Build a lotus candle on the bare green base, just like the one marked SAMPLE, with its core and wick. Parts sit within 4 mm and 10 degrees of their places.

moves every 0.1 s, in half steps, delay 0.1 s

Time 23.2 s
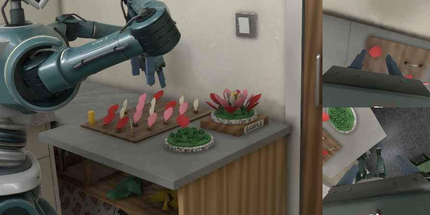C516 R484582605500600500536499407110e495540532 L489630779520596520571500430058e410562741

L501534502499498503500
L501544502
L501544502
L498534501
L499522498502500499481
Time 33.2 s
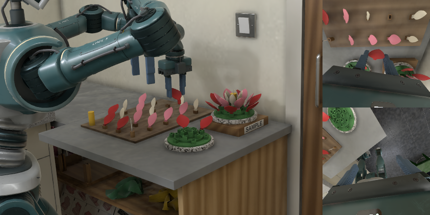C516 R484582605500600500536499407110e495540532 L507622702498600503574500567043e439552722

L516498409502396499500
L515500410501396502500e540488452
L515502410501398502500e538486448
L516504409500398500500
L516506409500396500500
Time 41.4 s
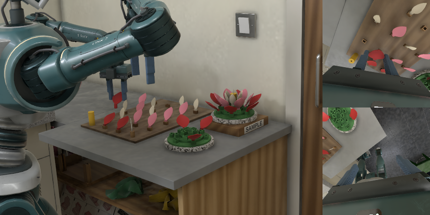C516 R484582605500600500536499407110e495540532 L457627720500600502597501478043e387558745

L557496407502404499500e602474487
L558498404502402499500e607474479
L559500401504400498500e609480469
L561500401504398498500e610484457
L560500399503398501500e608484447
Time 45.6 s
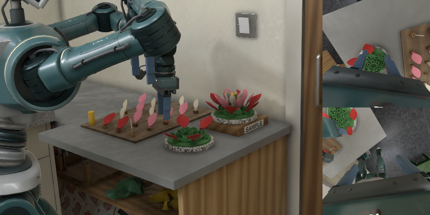C516 R484582605500600500536500407110e495540532 L493621656496600499492500600050e446549713

L443484569500606500508
L445492568497606499500
L443498567497606499500
L443502567497606499500e425506558
L443506567498606501500
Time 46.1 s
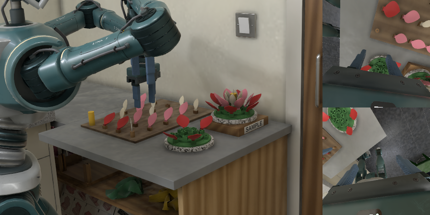C516 R484582605500600500536500407110e495540532 L477619675499600502580500561058e428550731

L443510567498606501500
L444516565498606501500
L449526558498606501500
L457534550496600502500e434520523
L470538535496588502500
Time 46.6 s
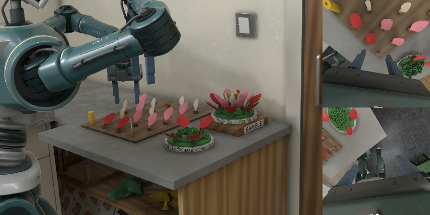C516 R484582605500600500536500407110e495540532 L462623692501600501594500466058e406556742

L482536519498568501500
L491530509501540502500
L497518503501518502500
L500508500500506500500
L500502500
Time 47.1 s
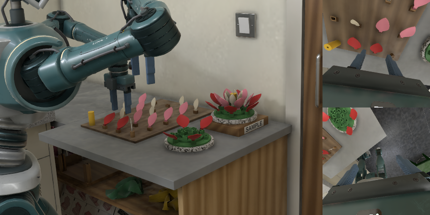C516 R484582605500600500536500407110e495540532 L459631696500600500571500430058e403559743

hold
hold
L500516500500498500500
L500532500
L500540500
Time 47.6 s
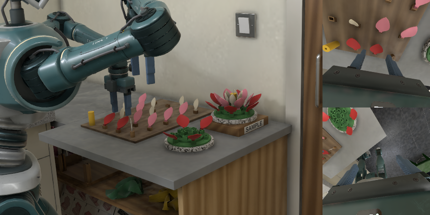C516 R484582605500600500536499407110e495540532 L459635696500600500571500430058e403560743

L500540500
L500532500
L498520501500500500481
L500510500
hold
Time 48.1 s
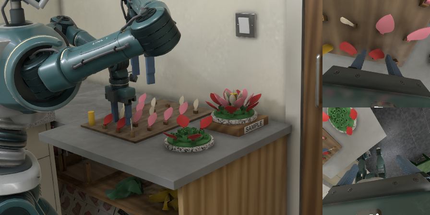C516 R484582605500600500536499407110e495540532 L459642696500600500571500430047e404563743

hold
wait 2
L500498500
L500490500
L500480500500498500500
L502466499500494500500
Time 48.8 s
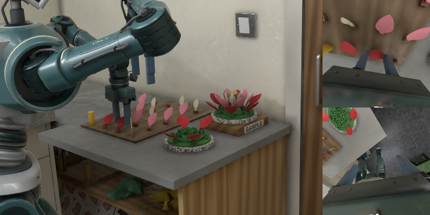C516 R484582605500600500536499407110e495540532 L459640696500600500572500430043e404563743

L505450496502484499500e501474497
L517438488502462499500
L531436477503438501500
L550446465504420500500
L564460452504412498500
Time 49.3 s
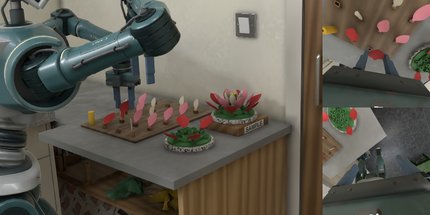C516 R484582605500600500536499407110e495540532 L464626693500600501592500460043e407557741

L571476444504408498500e589476458
L575490442504406500500e593478448
L577500441504406500500
L575508442504406498500
L569520445504406498500
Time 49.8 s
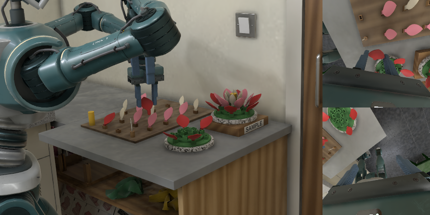C516 R484582605500600500536499407110e495540532 L486622675497600504585501553043e436552725

L563534450503408501500
L545542464503418501500
L528546479503434501500
L513538490500460500500e515516485
L503524497499482498500e507506492
